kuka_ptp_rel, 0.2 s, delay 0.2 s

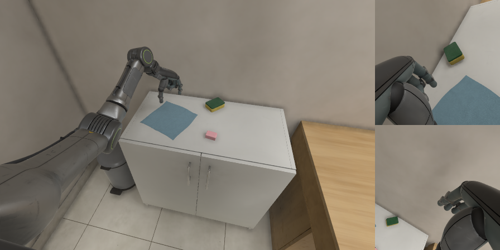R joints 126 14 28 15 -114 20, 709 -35 799, 0 0 -100, 100 0 0, 114, tips 18 -13 147, 25 124 148, 5 125 149, -15 125 145, -33 123 122. L joints 53 21 60 40 -81 -30, 845 261 142, -1 0 -100, -79 61 0, 63, tips 18 0 148, 18 -110 149, 7 -52 88, -12 -48 79, -25 -47 71. Torso joints 750. Head 13 45. Camera 138 20 681, 69 15 -71, 22 -98 0

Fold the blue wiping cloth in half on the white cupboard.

R: PTP_REL {A1 0.03, A2 -0.02, A3 -0.05, A4 -0.01, A5 0.02, A6 0.00}
L: PTP_REL {A1 -0.89, A2 -1.69, A3 1.03, A4 -4.03, A5 1.52, A6 4.28}
L: GRIP(53.2)
L: SET_thumb({thumb_x 0.1, thumb_y -3.6, thumb_z 0.1})
L: SET_index({index_x 0.0, index_y 2.4, index_z 0.0})
